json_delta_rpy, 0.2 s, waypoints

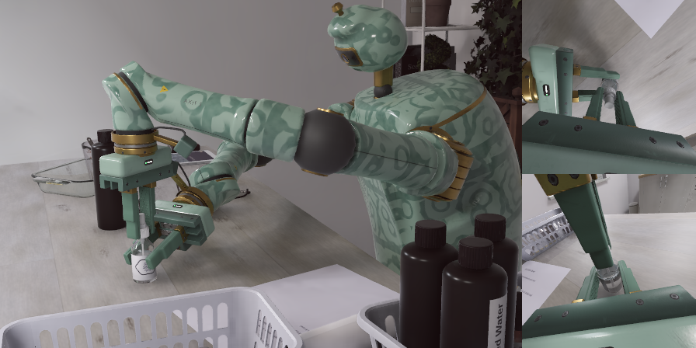R 639 333 38, 58 74 -33, 78 -62 -1, 34. L 639 330 85, 1 0 -100, 64 77 1, 21. Camera 559 1379 415, -10 -97 -24, -99 11 -3

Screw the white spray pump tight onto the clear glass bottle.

{"right": {"position": {"x": 0.5, "y": -0.1, "z": 0.2}, "rotation": {"roll": 0.1, "pitch": 0.2, "yaw": -0.1}, "grip": 0.22}, "left": {"position": {"x": -0.3, "y": 0.5, "z": -1.8}, "rotation": {"roll": -0.1, "pitch": 0.3, "yaw": -7.6}, "grip": 0.14}}
